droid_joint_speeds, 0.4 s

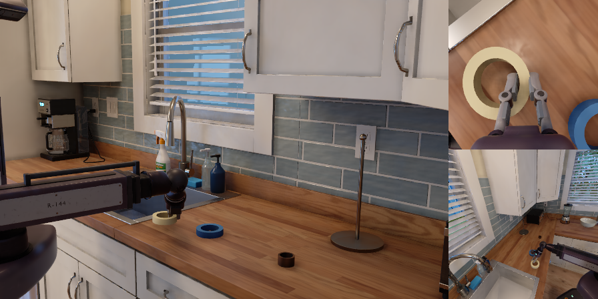R joints -36 8 16 35 -74 -68, 436 420 41, -10 62 -78, 99 16 0, 13. Torso joints 607. Camera 609 -1057 531, 0 98 -17, 100 1 1

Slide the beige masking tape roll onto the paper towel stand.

[0.00, 0.000, 0.000, 0.00, 0.00, 0.00, 1.00, 0.101]
